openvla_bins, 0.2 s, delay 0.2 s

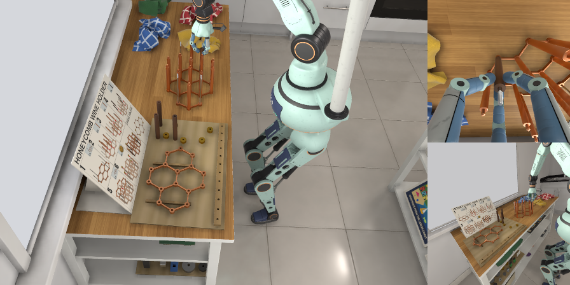R -54 -420 1779, -5 68 73, -50 62 -61, 16, tips 0 -15 146, 15 8 146, -14 8 146. Base. Camera 1189, 6 -66 -75

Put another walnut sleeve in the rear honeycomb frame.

128 116 106 128 128 128 78 128 127 128 129 129 128 127 129 128 128 128 128
